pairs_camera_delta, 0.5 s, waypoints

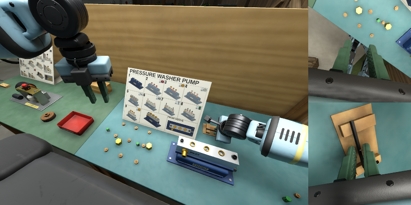R 326 151 602, 16 31 93, 30 -92 26, 13. L -168 -13 354, 0 73 68, 100 -6 6, 28. Base. Camera 546, 0 -73 -68

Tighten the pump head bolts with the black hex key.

R: position x=+1 y=+1 z=+5 rotation rx=+0.1 ry=+0.0 rz=+0.0 grip=-13 | L: position x=+0 y=+0 z=+0 | base forward=+0 left=+0 turn_left=+0.0
